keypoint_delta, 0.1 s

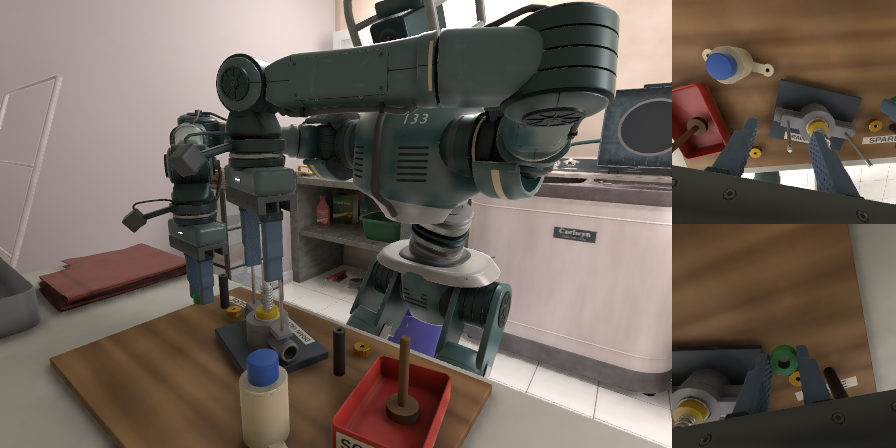R -222 247 561, 0 100 -1, -71 1 71, 26. L -93 152 436, 0 100 1, -55 0 84, 54. Base. Camera 1125, 0 23 97, 100 0 0

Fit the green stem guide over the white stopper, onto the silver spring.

R529463486481500519519499484 L508514450497501503502500496 B500500500
